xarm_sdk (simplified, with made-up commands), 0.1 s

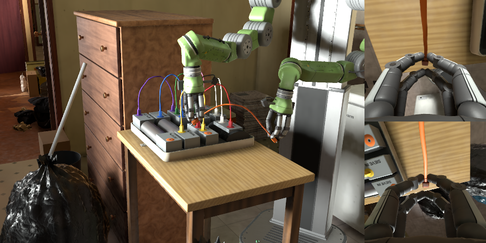R 596 -215 208, -4 4 -100, 69 72 1, 2, tips 18 -8 146, 18 10 146, -18 4 145, -18 -6 145. L 332 -12 105, 12 -10 -99, -64 -77 0, 2, tips 18 9 146, 18 -9 147, -18 -5 147, -18 5 148. Base. Camera 1738 508 636, -79 -53 -31, -56 83 0
right.set_servo_cartesian([595.8, -214.9, 208.3, 179.7, -3.3, 136.4])
right.set_gripper_position(12)
right.move_thumb(18.5, -7.6, 146.0)
right.move_index(18.4, 10.1, 146.3)
right.move_middle(-18.4, 4.4, 145.2)
right.move_ring(-18.4, -5.8, 145.2)
left.set_servo_cartesian([331.9, -11.9, 104.5, 179.8, -9.1, -39.5])
left.set_gripper_position(15)
left.move_thumb(18.2, 9.1, 146.1)
left.move_index(18.4, -9.1, 146.7)
left.move_middle(-18.4, -5.0, 147.0)
left.move_ring(-18.4, 5.0, 147.5)
base.move(0.0, 0.0, 0.0)

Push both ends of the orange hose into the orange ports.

right.set_servo_cartesian([587.4, -237.2, 237.9, 180.0, -9.6, 127.4])
right.set_gripper_position(4)
right.move_thumb(18.5, 9.8, 136.5)
right.move_index(18.4, -16.5, 131.6)
right.move_middle(-18.4, -17.6, 132.3)
right.move_ring(-18.4, 17.2, 131.9)
left.set_servo_cartesian([333.6, -48.8, 157.4, 179.9, -15.8, -49.5])
left.set_gripper_position(0)
left.move_thumb(18.2, -8.8, 137.2)
left.move_index(18.4, 17.9, 131.7)
left.move_middle(-18.4, 21.9, 131.1)
left.move_ring(-18.4, -22.9, 130.6)
base.move(0.0, 0.1, 0.0)
